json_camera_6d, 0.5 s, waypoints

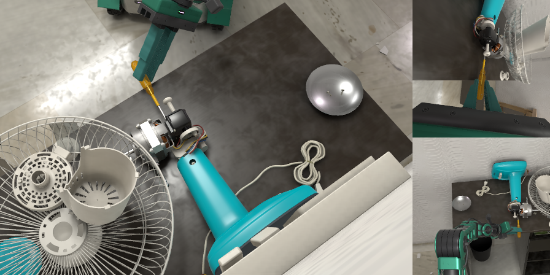R -130 -133 975, -43 83 35, -60 3 -80, 17. Camera 901, 0 -35 -94
{"arm": {"position": [-0.130, -0.133, 0.975], "rotation": [0.675, 0.555, -0.486, -0.600, 0.030, -0.799], "gripper": 0.017}}

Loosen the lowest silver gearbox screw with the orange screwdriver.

{"arm": {"position": [-0.126, -0.131, 0.977], "rotation": [0.766, 0.573, -0.291, -0.167, -0.261, -0.951], "gripper": 0.008}}
